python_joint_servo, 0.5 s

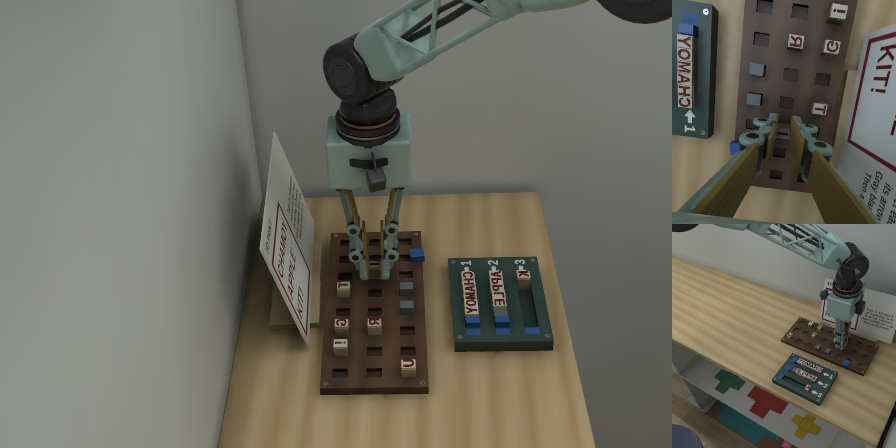R joints -47 54 74 0 52 47, 677 691 930, -1 0 -100, 0 100 0, 19. Torso joints 144. Base. Camera -440 648 1850, 80 7 -60, 4 -100 -6
arm.servo_j([-0.816, 0.934, 1.300, 0.006, 0.911, 0.812])
arm.gripper.move(0.019)
torso.move(0.144)
base.move(0.000, 0.000, 0.000)

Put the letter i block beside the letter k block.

arm.servo_j([-0.787, 0.847, 1.422, 0.006, 0.877, 0.783])
arm.gripper.move(0.011)
